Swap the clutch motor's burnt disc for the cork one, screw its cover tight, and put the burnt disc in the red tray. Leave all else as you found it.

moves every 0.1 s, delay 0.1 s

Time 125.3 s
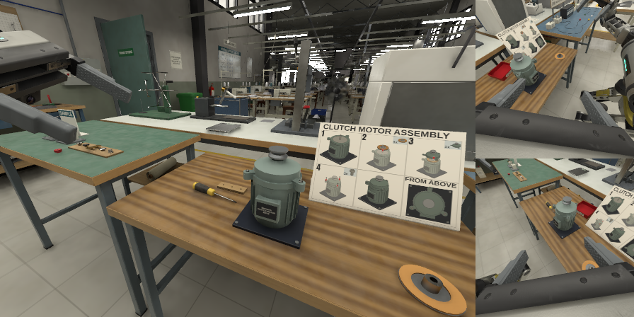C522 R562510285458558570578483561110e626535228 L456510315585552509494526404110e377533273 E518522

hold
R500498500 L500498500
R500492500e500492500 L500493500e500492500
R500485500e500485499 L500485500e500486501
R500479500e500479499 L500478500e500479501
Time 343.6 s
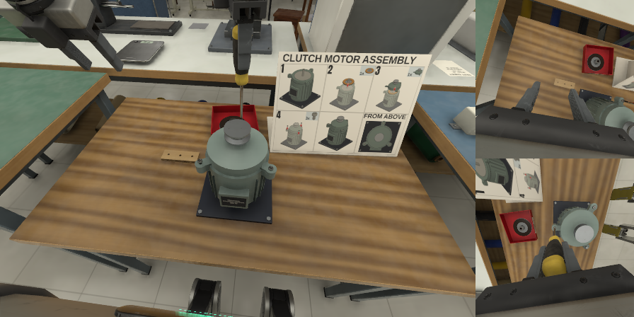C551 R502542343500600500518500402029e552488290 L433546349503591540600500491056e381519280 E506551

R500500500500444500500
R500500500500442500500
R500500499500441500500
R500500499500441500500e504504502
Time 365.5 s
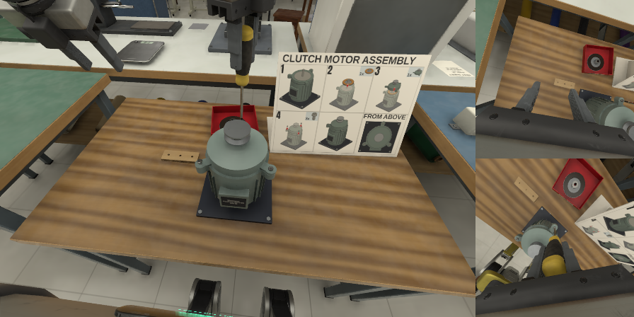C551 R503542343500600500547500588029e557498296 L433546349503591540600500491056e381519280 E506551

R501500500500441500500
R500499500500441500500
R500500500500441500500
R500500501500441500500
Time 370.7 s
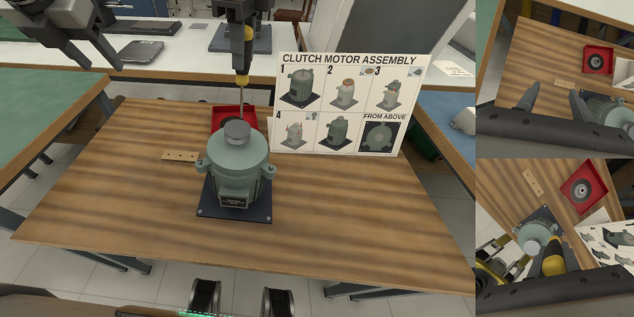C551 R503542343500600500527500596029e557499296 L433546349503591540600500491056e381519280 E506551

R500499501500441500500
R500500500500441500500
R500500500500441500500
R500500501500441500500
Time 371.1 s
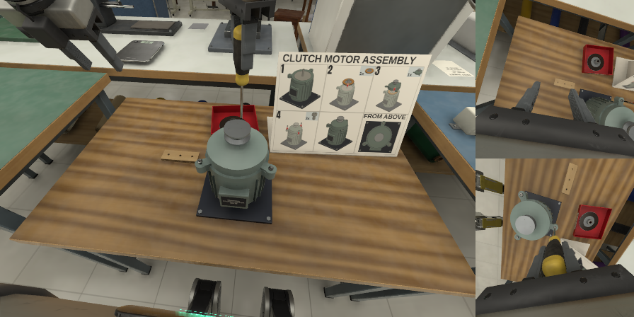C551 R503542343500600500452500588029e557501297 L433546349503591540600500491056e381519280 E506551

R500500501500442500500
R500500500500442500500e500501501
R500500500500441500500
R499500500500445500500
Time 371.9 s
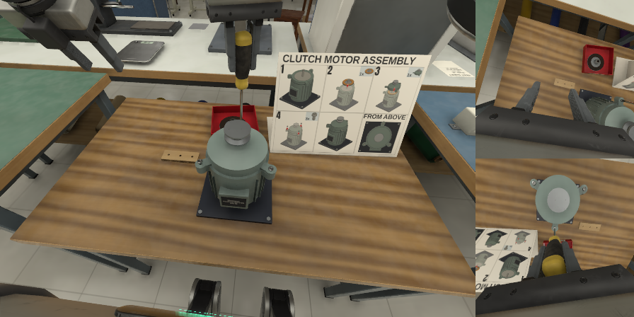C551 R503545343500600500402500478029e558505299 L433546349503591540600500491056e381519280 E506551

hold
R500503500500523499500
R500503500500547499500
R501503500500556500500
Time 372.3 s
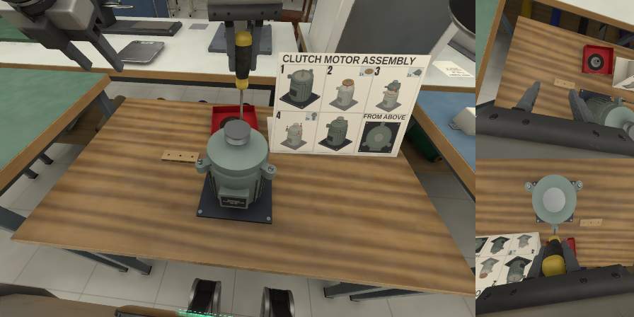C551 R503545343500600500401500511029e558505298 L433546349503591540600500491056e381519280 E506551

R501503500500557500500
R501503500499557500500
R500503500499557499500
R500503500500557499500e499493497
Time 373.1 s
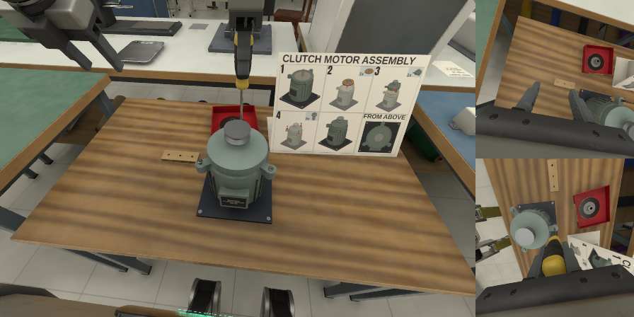C551 R503545343500600500509500600029e558501297 L433546349503591540600500491056e381519280 E506551

R499503500500557499500
R499503500500557499500
R499503500500557500500e498492496
R500503500500557500500
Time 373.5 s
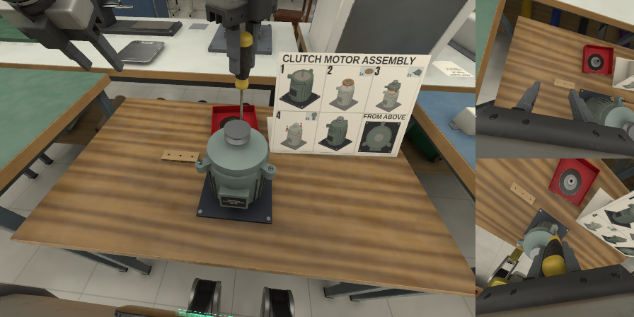C551 R503544343500600500586500551029e557498296 L433546349503591540600500491056e381519280 E506551

R499503500500557500500
R499503500500557499500
R499503501500557500500
R500503501500557500500
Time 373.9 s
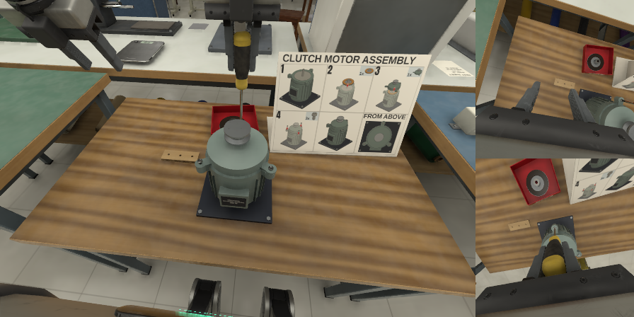C551 R503544343500600500596500471029e556495294 L433546349503591541600500491056e381519280 E506551

R500503501500558500500
R500503501500558500500
R500503501500555500500e494490495
R500503501500536499500
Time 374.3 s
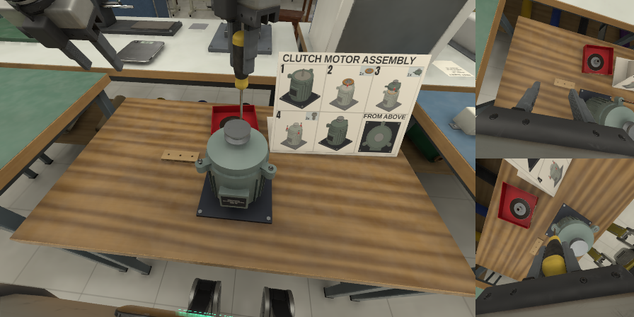C551 R503544343499600500554501416029e555493293 L433546349503591541600500491056e381519280 E506551

R500503501500515499500
hold
hold
R500503501500497500500
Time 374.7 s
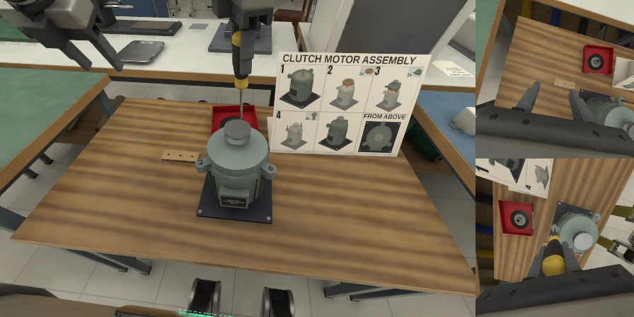C551 R502544343500600500537500407029e554491292 L433546349503591540600500491056e381519280 E506551

R500501501500491500500
R500495500500492500500
R500488500500492500500
R498484500500476500500
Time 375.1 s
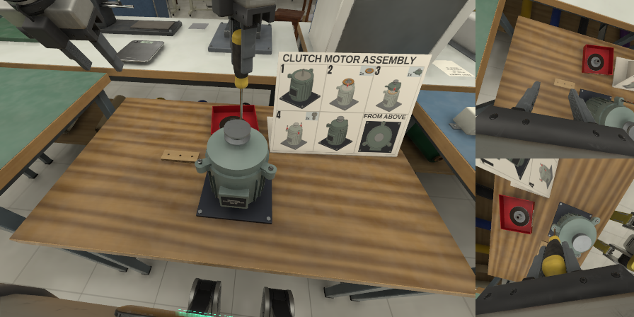C551 R502543343500600500546500411029e554491292 L433546349503591540600500491056e381519279 E506551

R495486500500457500500
R492489500500448500500
R488489499500446500500
R484489498500445500500
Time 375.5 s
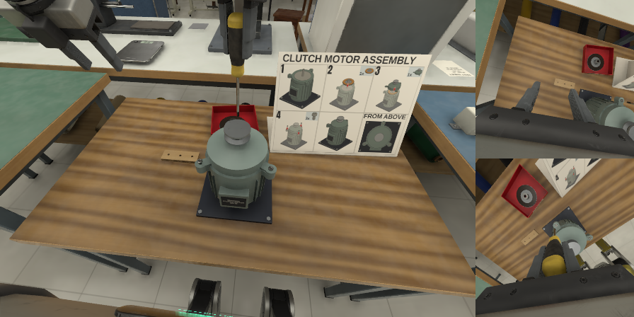C551 R500537343500600500589500455029e551492292 L433546349503591540600500491056e381519280 E506551

R481489496500445500500
R480491494500445500500
R479492491500445500500
R478495488500446500500
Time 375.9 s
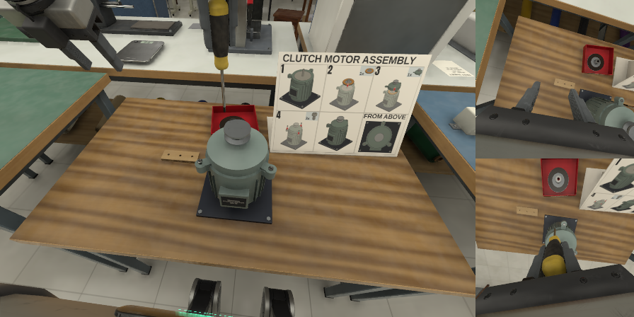C551 R492533341500600500594500534029e544494293 L433546349503591540600500491056e381519280 E506551

R478498484500446501500
R481500480500445501500
R484500478500445501500
R487500477500446500500
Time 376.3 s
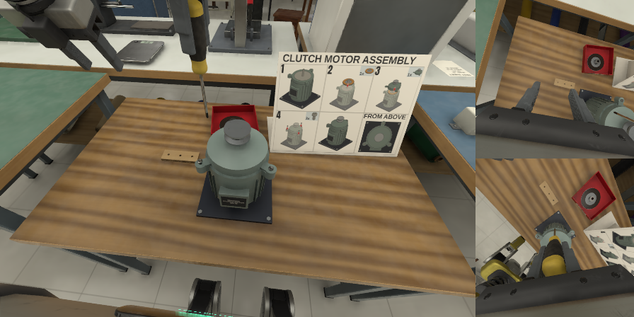C551 R483532333500600500540500592029e540494292 L433546349503591540600500491056e381519280 E506551

R490500475500446500500
R494501475500445500500e509498501
R498501476500445500500e510499502
R500501478499446500500e510502503
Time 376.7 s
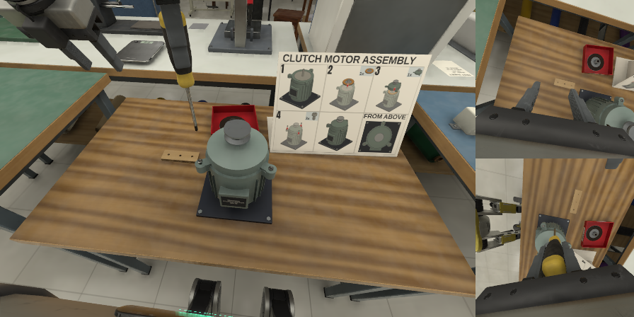C551 R479533322500600501451499587029e543494293 L433546349503591540600500491056e381519280 E506551

R502501481499446500500
R503501484500446500500e509500501
R504501487500446500500e508498500
R503501490500445500500e505502502
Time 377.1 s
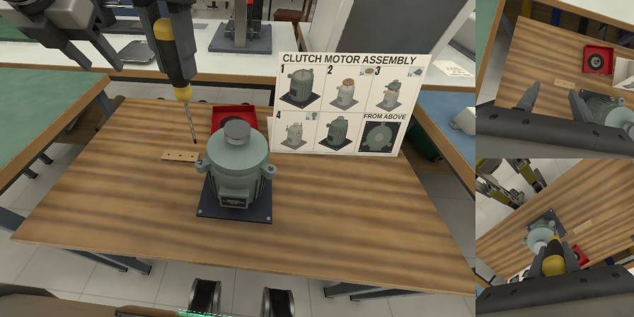C551 R480533315500600501406500535029e547495294 L433546349503591540600500491056e381519280 E506551

R501501494500449500500e503503502
R500501498500468500500e501500500
R500500499
R500500500500498499500
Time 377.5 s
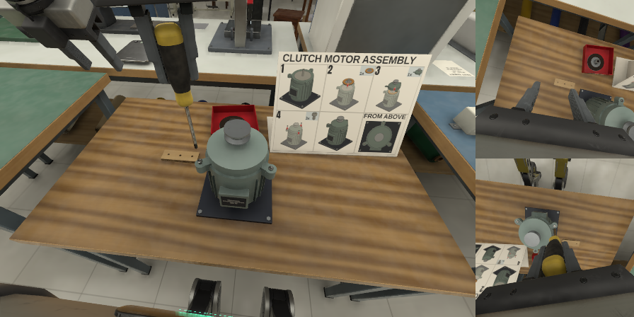C551 R480533313499600500403500476029e548495294 L433546349503591540600500491056e381519280 E506551

hold
R500500500
R501501500
R501506500
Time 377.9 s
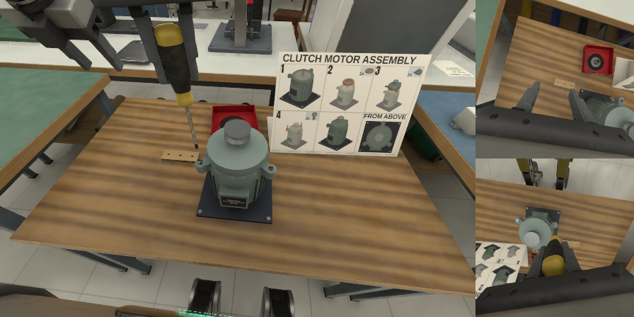C551 R480533313500600500403500476029e548495294 L433546349503591540600500491056e381519280 E506551

R500513500500501501500
R500516501
R501515501500501500500
R500513500
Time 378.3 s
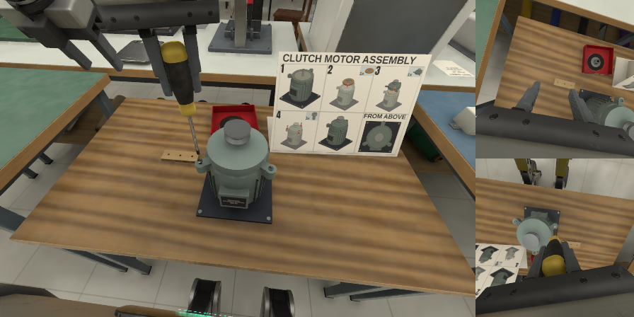C551 R481540313500600500403500477029e550498295 L433546349503591540600500491056e381519280 E506551

R500510500
R500507500
R500506500
R500504500
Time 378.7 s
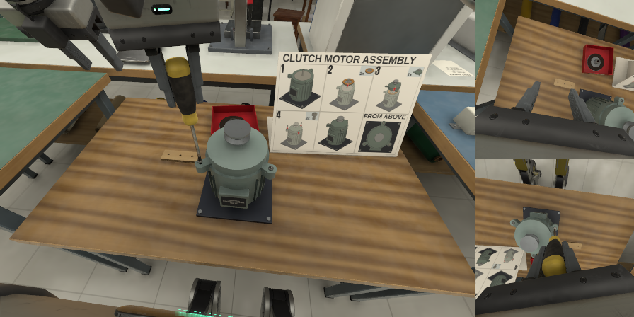C551 R481543313500600500403500477029e550499296 L433546349503591540600500491056e381519280 E506551

hold
hold
R500503500500524500500
R500503500500548500500
R500503500499558499500
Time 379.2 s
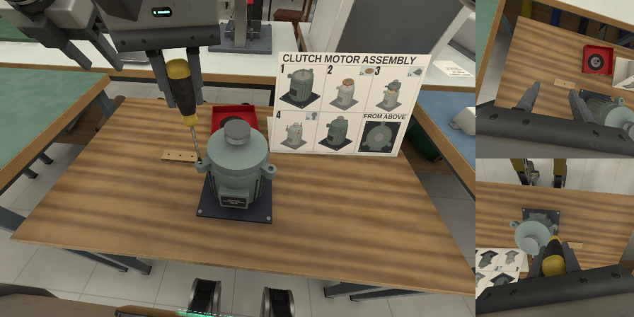C551 R481543313499600500400499490029e550499296 L433546349503591540600500491056e381519280 E506551

R500503500499559500500e499487494
R500503500500560500500
R500503499500560500500
R500503500500559499500
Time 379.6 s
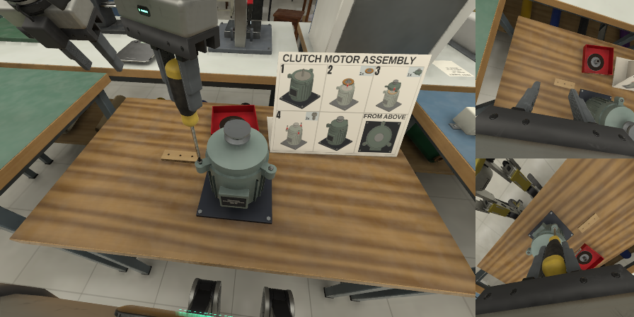C551 R481543313499600500428500569029e550494294 L433546349503591540600500491056e381519280 E506551

R500503500500559499500
R500503499500560500500e497485491
R500503499500560500500
R500503500500559499500
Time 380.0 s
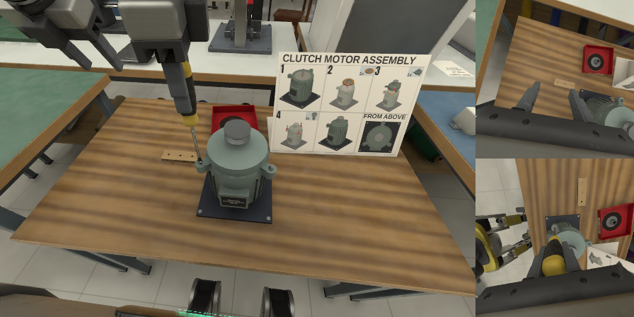C551 R481543313499600500518500598029e549487289 L433546349503591540600500491056e381519280 E506551

R499503500500559499500
R499503500500560499500e493485487
R500503500500560500500
R500503500500559500500
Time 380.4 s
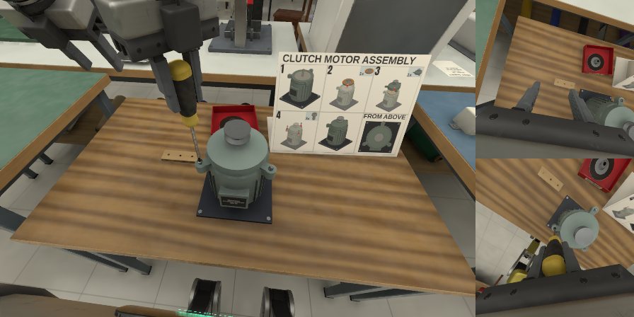C551 R481543313500600500581500558029e547483286 L433546349503591540600500491056e381519280 E506551

R499503500500559499500
R499503500500559499500e487486484
R499503500500559499500
R499503500500560499500
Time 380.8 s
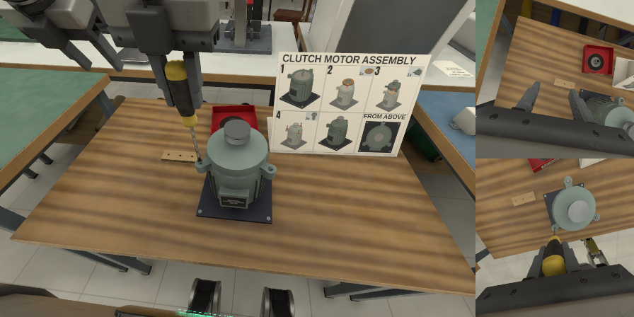C551 R480543313499600500594500465029e543475278 L433546349503591540600500491056e381519280 E506551

R500502500500556500500
R500497500500535500500e496496494
R500493500500509500500
R500493500500478500500
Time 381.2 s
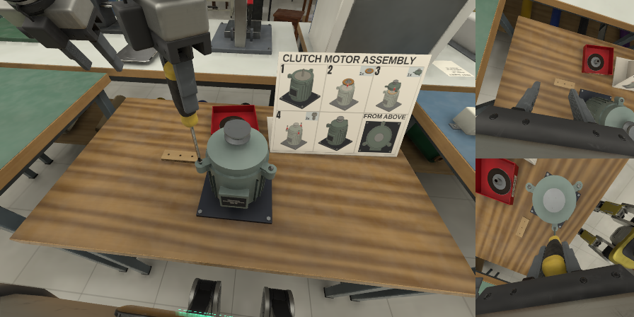C551 R480543313500600500556500417029e540473275 L433546349503591540600500491056e381519280 E506551

R500497499500454500500
R500500500500444500500
R500500500500442500500
R500500500500442500500
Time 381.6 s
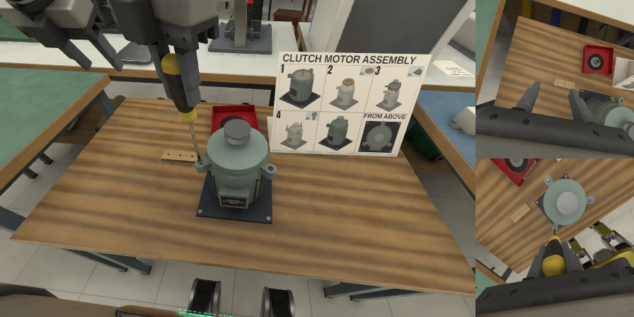C551 R480541313500600500591500458029e544476280 L433546349503591540600500491056e381519280 E506551

R501500500500442500500
R501500500500442500500
R501500500500441500500
R500500500500441500500
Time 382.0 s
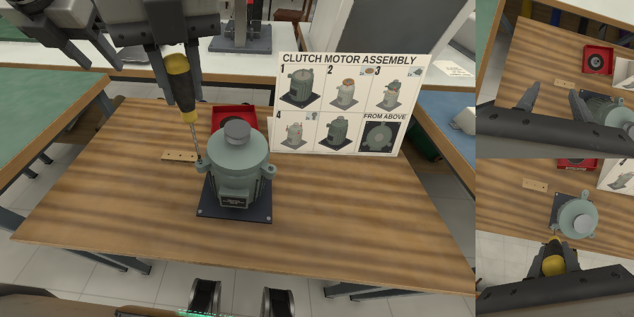C551 R481541313500600500591500542029e547483286 L433546349503591540600500491056e381519280 E506551

R500500500500442501500e504511509
R500500500500442501500
R501500500500441500500e502508506
R500500501500441500500
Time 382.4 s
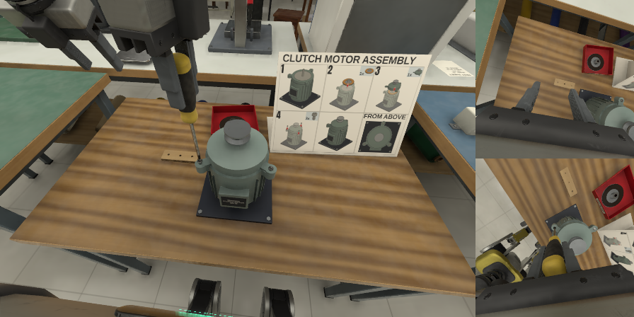C551 R481541313500600500526500597029e550488290 L433546349503591540600500491056e381519280 E506551

R499499500500442500500
R500500500500442500500
R500500501500441500500e501512506
R500500501500441500500
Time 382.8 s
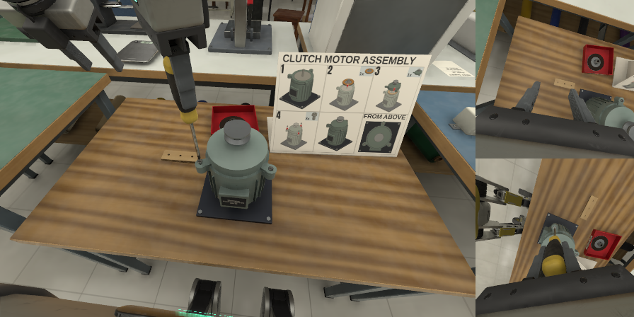C551 R481541313500600500443500582029e550493293 L433546349503591540600500491056e381519280 E506551

R499500500500441500500
R499500500500441500500
R500500500500442500500e499509504
R500500500500442500500
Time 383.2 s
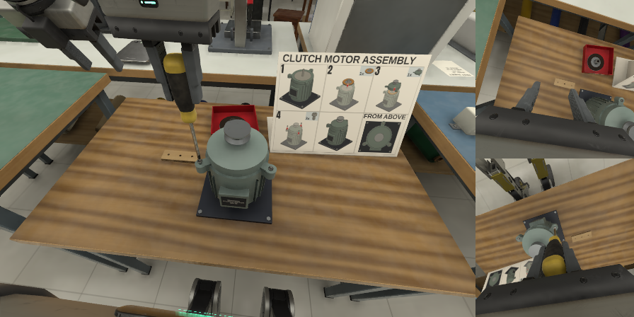C551 R480541313500600500400500498029e550499296 L433546349503591540600500491056e381519280 E506551

R500501500500445500500
R499505500500465500500
R500509500500487500500
R500507499
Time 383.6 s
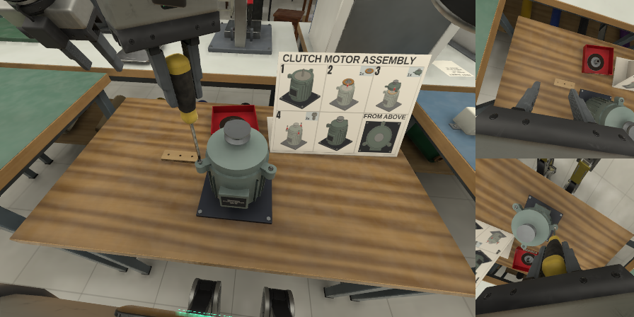C551 R480543313500600500421500439029e549503297 L433546349503591540600500491056e381519280 E506551

hold
hold
hold
R500503500500524500500
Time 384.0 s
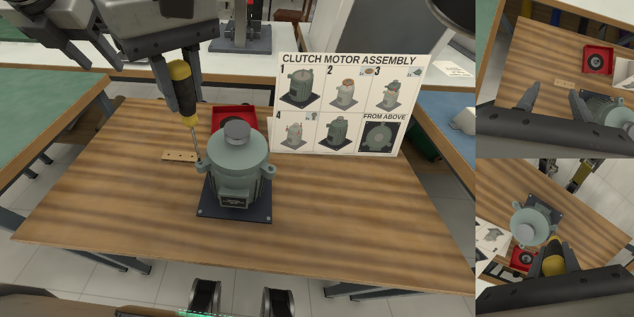C551 R480543313500600500421500439029e550503298 L433546349503591540600500491056e381519280 E506551

R500503500500549500500
R501503501499559500500e503488495
R501503501499559500500
R500503500500560500500
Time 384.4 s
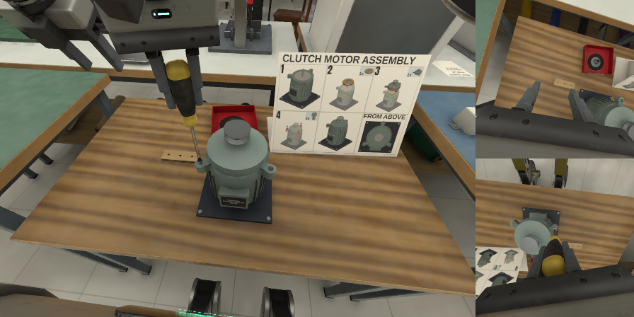C551 R481543313499600500400499500029e550499296 L433546349503591540600500491056e381519280 E506551

R500503499500560499500
R500503500500559499500
R500503500500559500500
R501503500500560500500
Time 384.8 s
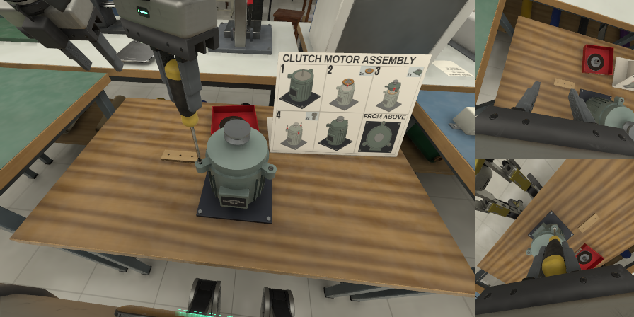C551 R481543313500600500428500569029e550495294 L433546349503591540600500491056e381519280 E506551

R500503500500560500500e499486492
R500503500500560499500
R500503499500560499500
R500503499500560499500
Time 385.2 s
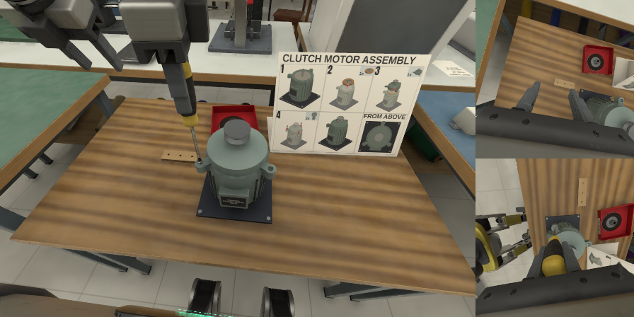C551 R481543313500600500506500600029e550490291 L433546349503591540600500491056e381519280 E506551

R500503500500559500500e495485489
R500503500500559500500
R500503500500560499500
R499503500500560499500
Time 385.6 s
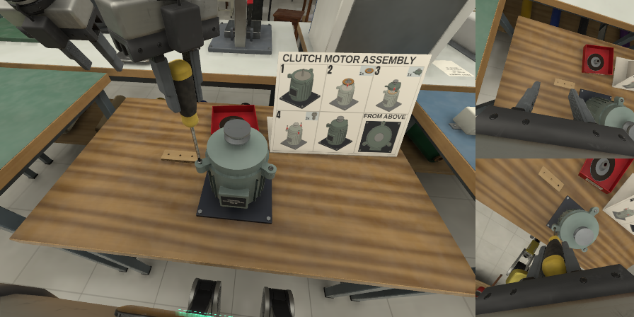C551 R481543313499600500580501560029e548484287 L433546349503591540600500491056e381519280 E506551

R499503500500560499500
R500503500500560500500e490485485
R500503500500559500500
R500503500500559499500
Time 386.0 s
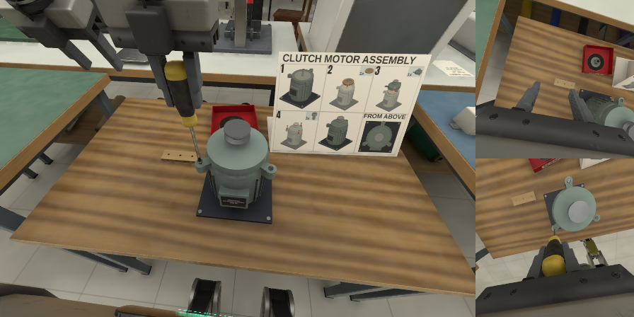C551 R480543313499600500594501466029e544477280 L433546349503591540600500491056e381519280 E506551

R499502500500556499500
R500498500500536500500
R500493500500510500500
R500493500500479500500
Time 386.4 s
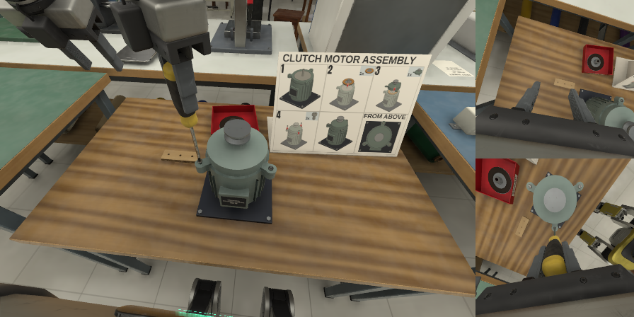C551 R480543313500600500557500418029e541474276 L433546349503591540600500491056e382519280 E506551

R500497500500455500500
R501500500500444500500
R501500500500442500500e509511514
R500499500500441500500
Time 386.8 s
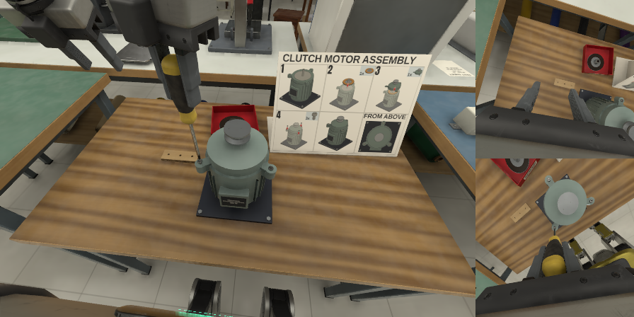C551 R480542313500600500591500459029e544477280 L433546349503591540600500491056e381519280 E506551

R500500500500441500500
R501500500500442500500
R501500500500442500500
R500500500500441500500e504512510
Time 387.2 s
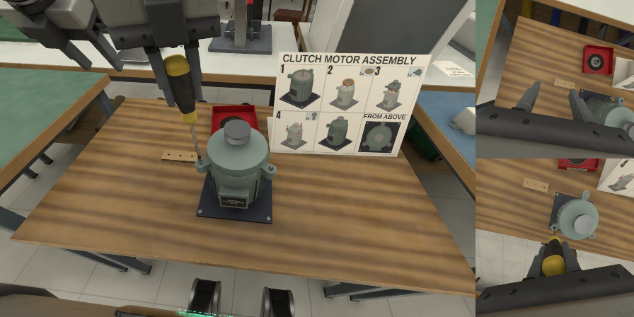C551 R481542313500600500590500544029e548483286 L433546349503591540600500491056e381519280 E506551

R500500500500441500500
R500500500500442500500
R500500500500442500500
R500500501500441500500
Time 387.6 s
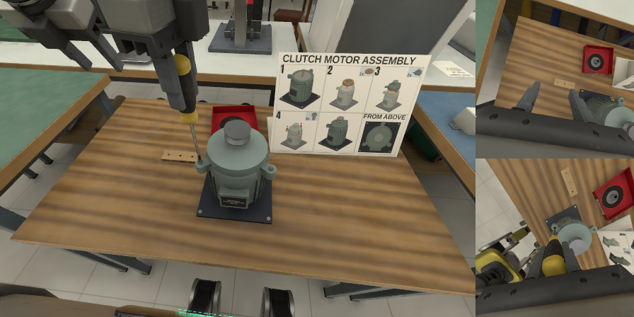C551 R481542313500600500514500599029e550490291 L433546349503591540600500491056e381519280 E506551

R500500501500441500500e501512506
R500500501500442500500
R500500500500442500500
R500500500500441500500
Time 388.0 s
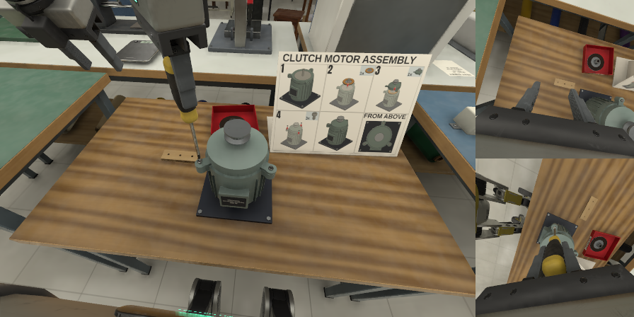C551 R481541313500600500442500581029e550494293 L433546349503591540600500491056e381519280 E506551

R500500500500441500500
R499500500500441500500e499508504
R499500500500441500500
R499500500500441500500
